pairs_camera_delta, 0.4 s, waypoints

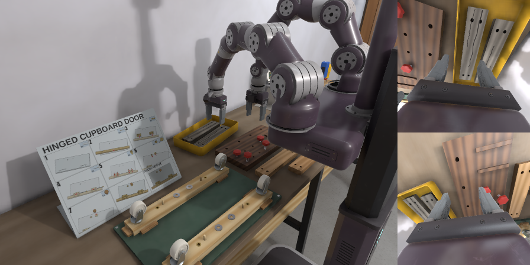R 274 -84 1244, 2 88 47, 67 34 -66, 67. L 79 -64 1225, 2 88 47, -76 -30 58, 68. Base. Camera 636, -3 -88 -47

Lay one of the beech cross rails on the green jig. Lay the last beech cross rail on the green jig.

R: position x=+0 y=-1 z=-1 rotation rx=+0.0 ry=-0.2 rz=+0.0 | L: position x=+16 y=+13 z=-38 rotation rx=-0.4 ry=+4.8 rz=+2.2 | base forward=+0 left=+0 turn_left=+0.0
